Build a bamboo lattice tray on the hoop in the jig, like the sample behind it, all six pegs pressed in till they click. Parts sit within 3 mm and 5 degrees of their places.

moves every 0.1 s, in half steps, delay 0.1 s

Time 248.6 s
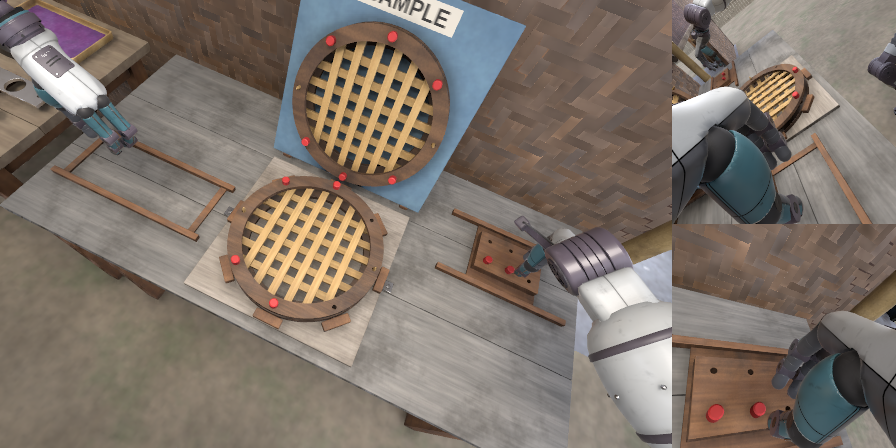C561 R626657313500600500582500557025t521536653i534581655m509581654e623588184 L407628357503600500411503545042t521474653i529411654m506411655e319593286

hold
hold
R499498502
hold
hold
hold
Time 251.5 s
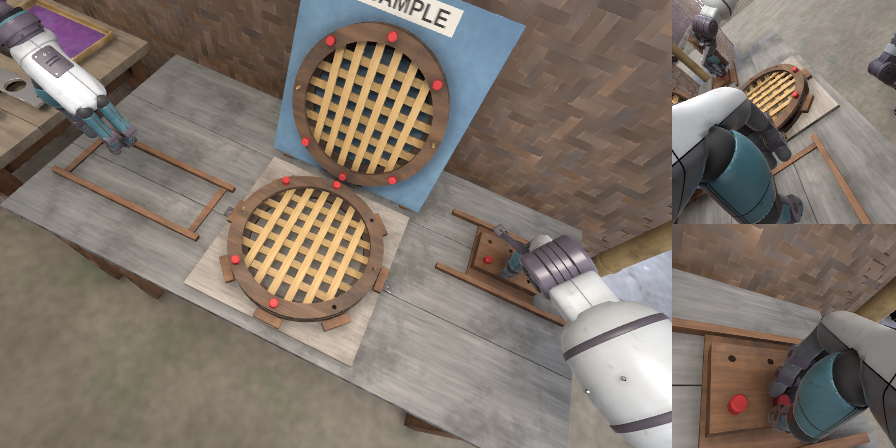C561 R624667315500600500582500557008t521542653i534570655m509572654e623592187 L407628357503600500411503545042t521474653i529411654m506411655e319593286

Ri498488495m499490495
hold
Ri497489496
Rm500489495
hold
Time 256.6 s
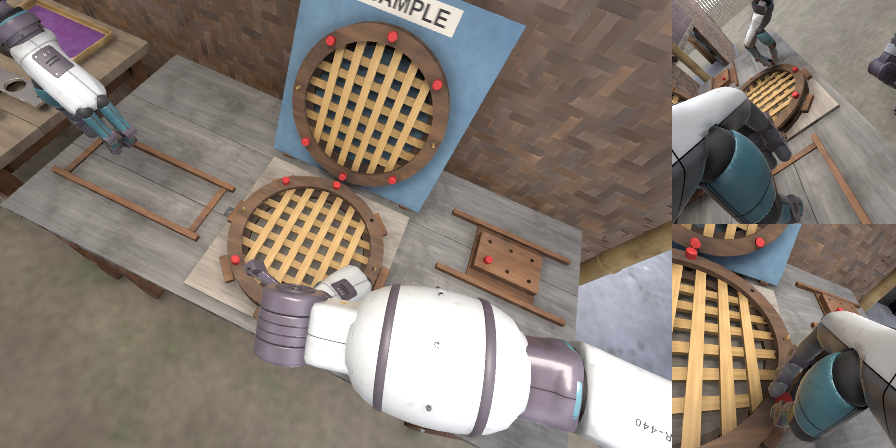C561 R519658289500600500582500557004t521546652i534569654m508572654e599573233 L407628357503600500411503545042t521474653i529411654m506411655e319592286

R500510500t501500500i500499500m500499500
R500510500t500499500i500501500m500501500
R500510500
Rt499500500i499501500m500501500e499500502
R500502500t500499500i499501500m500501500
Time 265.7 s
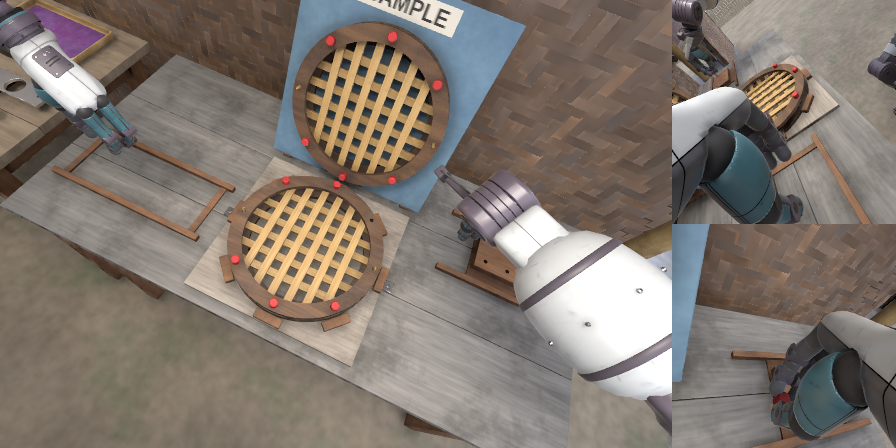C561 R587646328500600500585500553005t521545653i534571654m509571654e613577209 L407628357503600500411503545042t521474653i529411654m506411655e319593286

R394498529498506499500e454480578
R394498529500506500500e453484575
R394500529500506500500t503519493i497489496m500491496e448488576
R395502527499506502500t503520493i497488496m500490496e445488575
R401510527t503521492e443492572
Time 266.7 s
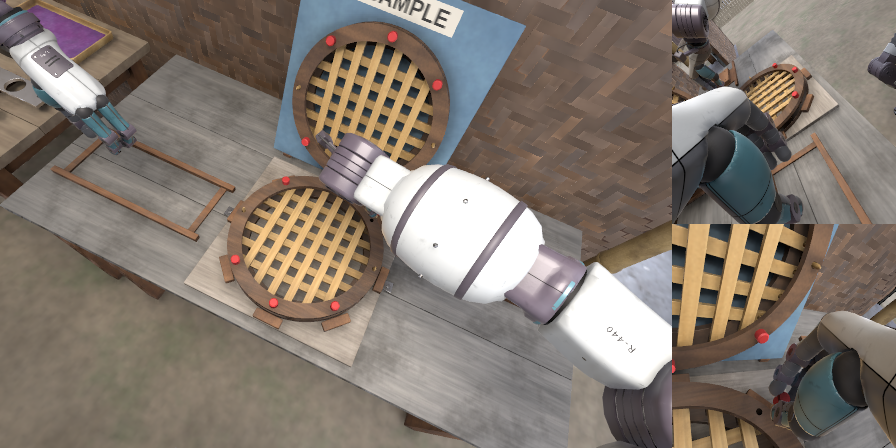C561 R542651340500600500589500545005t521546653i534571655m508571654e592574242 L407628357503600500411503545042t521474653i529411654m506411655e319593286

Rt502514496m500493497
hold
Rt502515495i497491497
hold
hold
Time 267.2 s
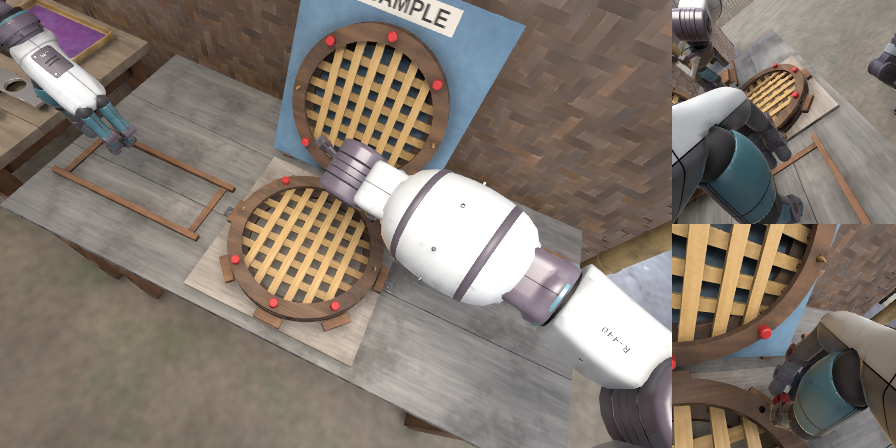C561 R542652340500600500589500545006t521545653i534570654m509571654e592575242 L407628357503600500411503545042t521474653i529411654m506411655e319593286

R500500500
hold
hold
R496504505
R494510511
R494514511
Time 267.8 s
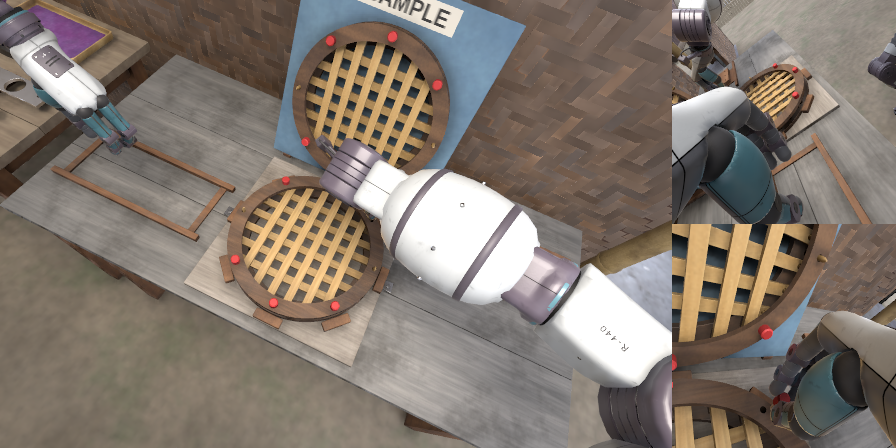C561 R542653340500600500589500545006t521545653i534571655m509571654e592575243 L407628357503600500411503545042t521474653i529411654m506411655e319593286

R498516506
R500516500
R501516498e497500503
R500514500e497500503
R500512500
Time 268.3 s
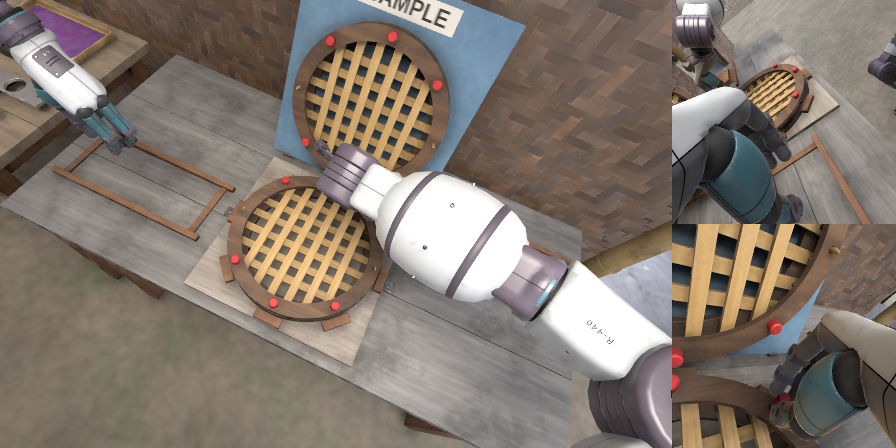C561 R541657341500600500589500545006t521545653i534571655m509571654e591577244 L407628357503600500411503545042t521474653i529411654m506411655e319593286

R500510500
hold
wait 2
R500504500t502508498i499494498m500496498
R500510500t500501500i500499500m500499500
R500510500t500499500i500501500m500501500
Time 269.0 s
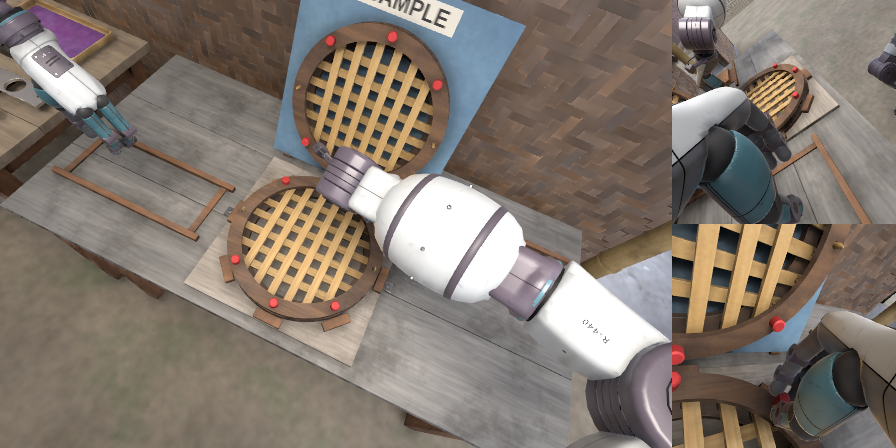C561 R541659341500600500589500545006t521545653i534571655m509571654e591578245 L407628357503600500411503545042t521474653i529411654m506411655e319593286

R500506500
R500504500t500500499i499501500m500502500
Rt500499500i499501500
R500494500t500496500i500505500m500505500
R502484501t500492500i500509499m500509500
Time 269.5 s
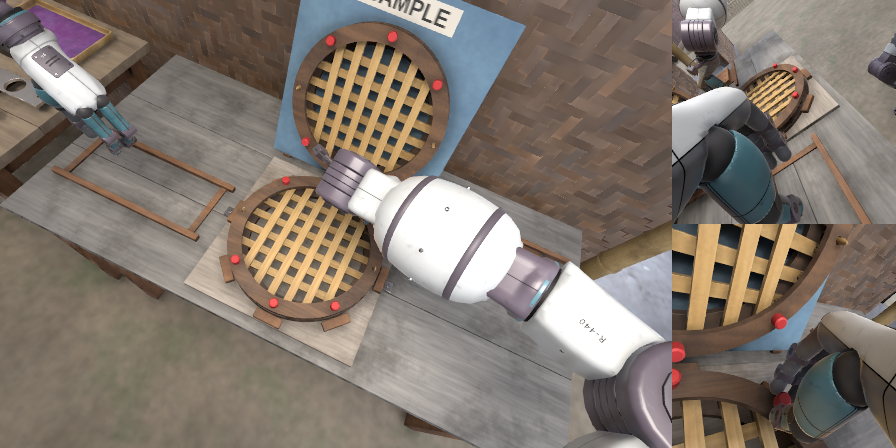C561 R541660341500600500589500545011t521542653i534573655m509573654e591578245 L407628357503600500411503545042t521474653i529411654m506411655e319593286

R506474502
R511474506t501496500i500504500m500504500
R520480511
R527490513i500499500m500499500e504494493
R527498513i500499500e504494493
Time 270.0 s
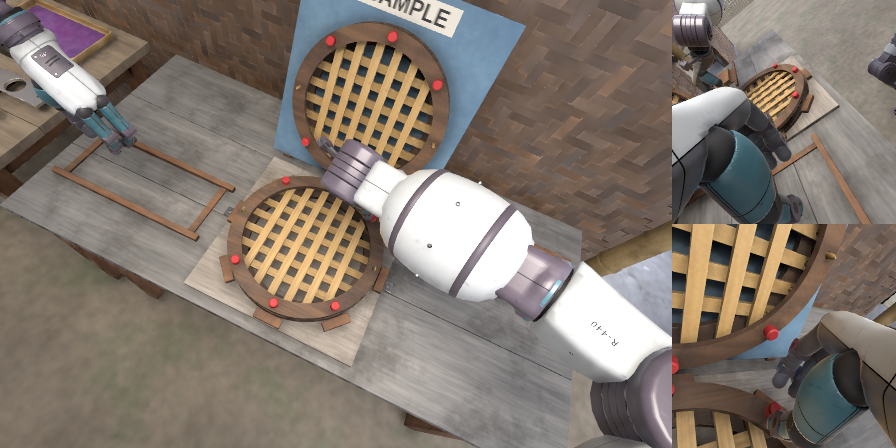C561 R543655342500600500589500545027t521535653i534582655m509582654e592577244 L407628357503600500411503545042t521474653i529411654m506411655e319593286

R522504509
R513510504
R506518502
R500522500
R498528499
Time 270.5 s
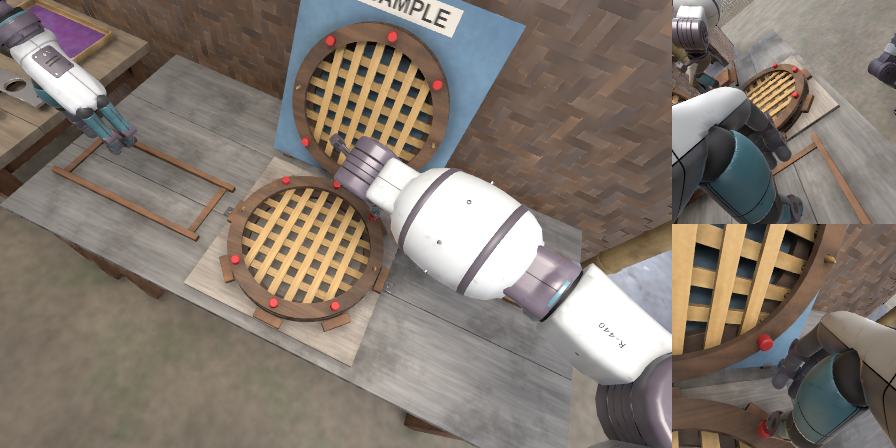C561 R548656344500600500589500545025t522535653i534581655m509581654e593577243 L407628357503600500411503545042t521474653i529411654m506411655e319593286

R498534499
R498538499t500498501
R498530499t500497501
hold
Rt501494502
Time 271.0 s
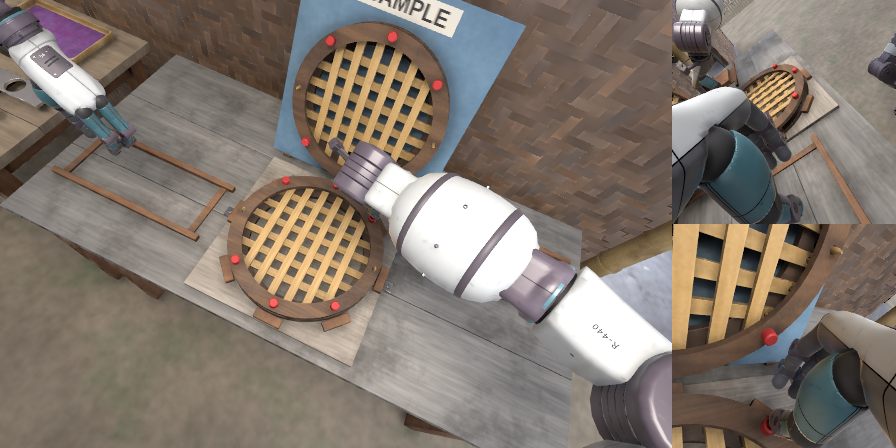C561 R547658344499600500589501545022t520539652i534581655m509581654e593579243 L407628357503600500411503545042t521474653i529411654m506411655e319593286

Rt502493502
R502524501t502490502i500502500m501502500
R504512501t502485502i500506500m501506500
R504496501t502480502i500509500m500509500e496486499
R501472503t502475501i500511500m500511500
R498446499t501476500i500511500m500511500
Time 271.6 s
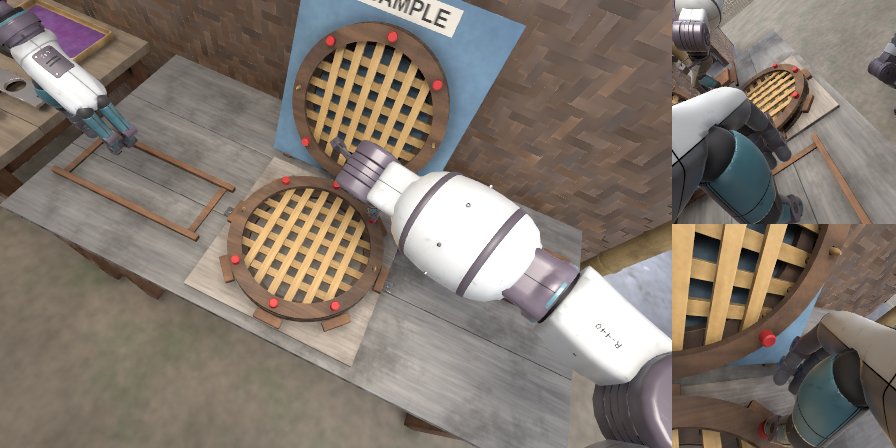C561 R548658344499600499589501545043t522525654i534588655m509588654e593578243 L407628357503600500411503545042t521474653i529411654m506411655e319593286

R497418484t499493499i500508500m500508500
R498410466t499503500e508452469
R497424438t499507500e519454454
R497448413e531468443
R496468394e540482435
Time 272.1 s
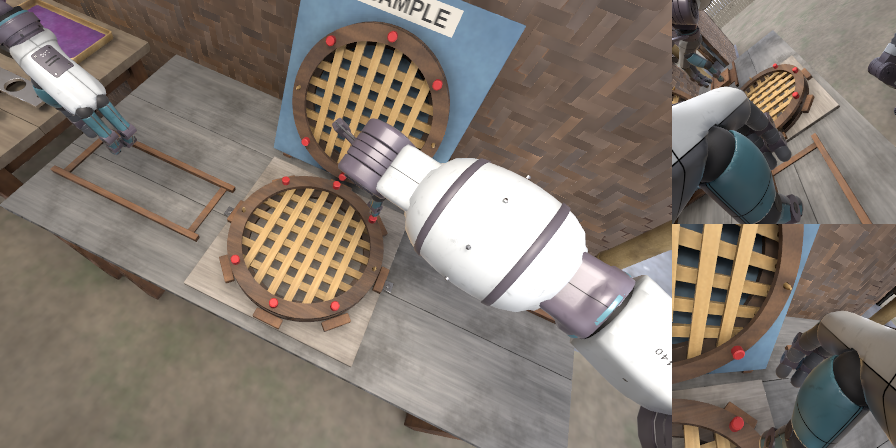C561 R547639335500600500589500545061t522516653i534598655m509598654e595569236 L407628357503600500411503545042t521474653i529411654m506411655e319593286

R496472389t500501500e538482433
R494474389e534482433
R494474389e532484433
R493474391e530488434
R495476391e528488433
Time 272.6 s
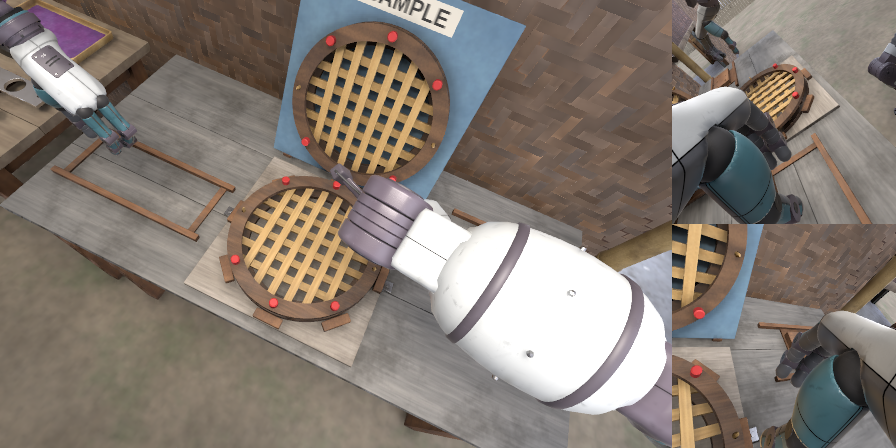C561 R546631307500600501589499545060t522517653i534598655m509598654e605564218 L407628357503600500411503545042t521474653i529411654m506411655e319593286

R494478393e525490435
R494476399e522490438
R495482418
R497488442
R499496470
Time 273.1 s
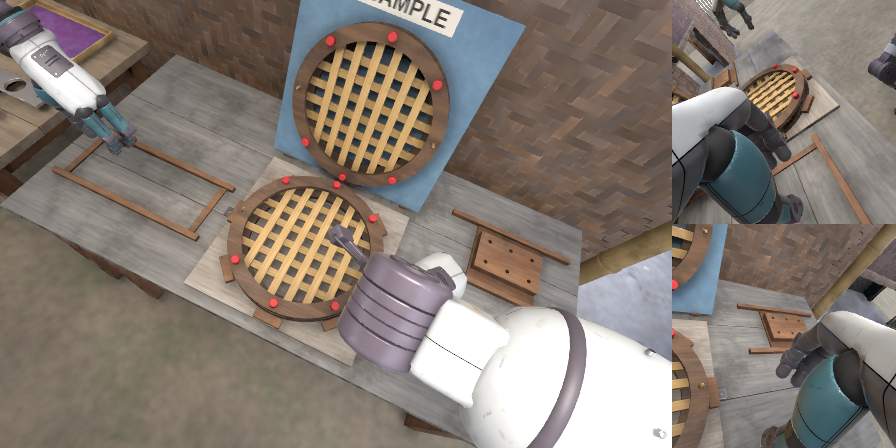C561 R544626283501600501589499545060t522517653i534598655m509598654e611562202 L407628357503600500411503545042t521474653i529411654m506411655e319593286

hold
hold
R499500502
hold
hold
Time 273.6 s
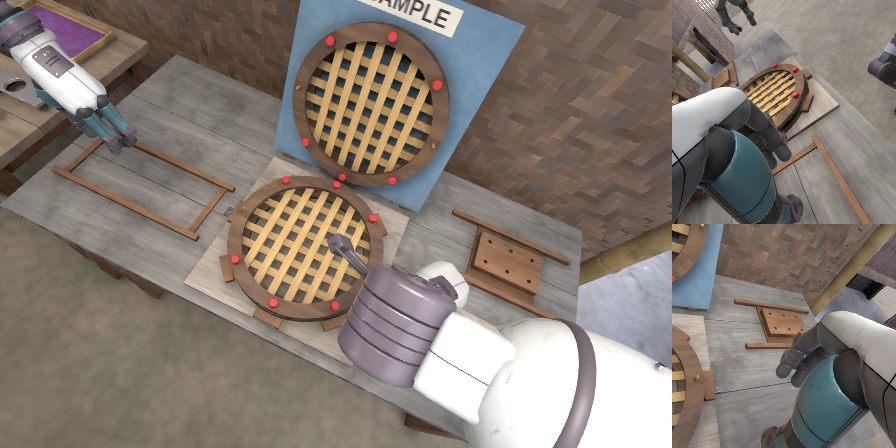C561 R544625280500600500589500545060t522517653i534598655m509598654e611562200 L407628357503600500411503545042t521474653i529411654m506411655e319593286

hold
hold
hold
hold
hold
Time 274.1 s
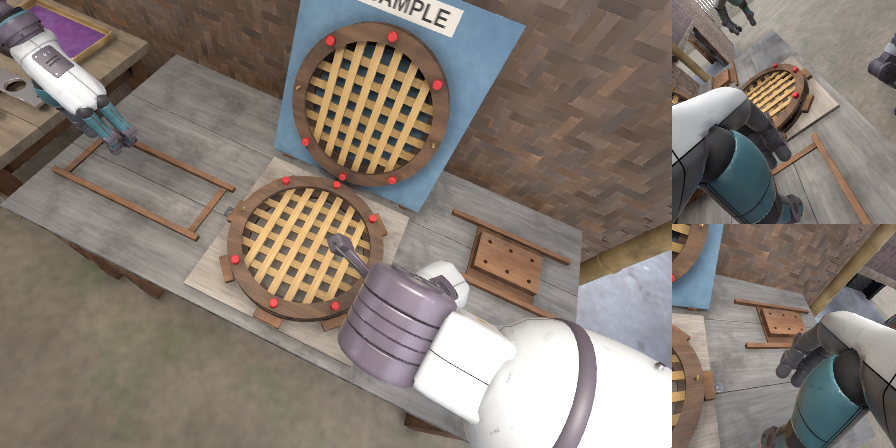C561 R544625280500600500589500545060t522517653i534598655m509598654e611562200 L407628357503600500411503545042t521474653i529411654m506411655e319593286

hold
hold
hold
hold
hold
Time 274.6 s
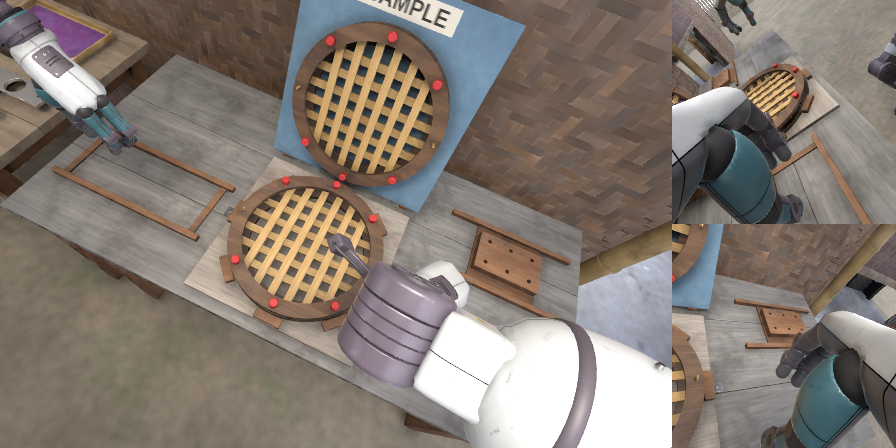C561 R544625280500600500589500545060t522517653i534598655m509598654e611562200 L407628357503600500411503545042t521474653i529411654m506411655e319593286

done
